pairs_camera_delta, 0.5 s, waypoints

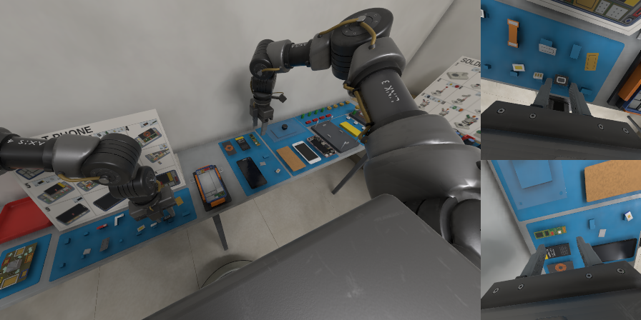R 83 -143 717, 0 64 77, 43 69 -58, 60. L -251 185 535, -1 64 77, 89 -35 30, 34. Base. Camera 563, 0 -64 -77

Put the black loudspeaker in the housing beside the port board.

R: position x=+0 y=+0 z=+0 | L: position x=+0 y=+6 z=+7 rotation rx=+0.5 ry=+0.8 rz=-0.6 | base forward=+0 left=+0 turn_left=+0.0
